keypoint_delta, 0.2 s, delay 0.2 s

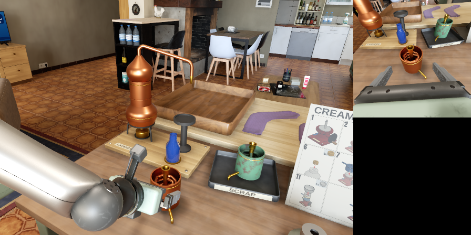R -43 407 447, 32 55 77, 93 0 -38, 110. Base. Camera 499, 1 43 90, 100 -3 0

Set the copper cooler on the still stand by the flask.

R520541558503500500502500498 B500500500
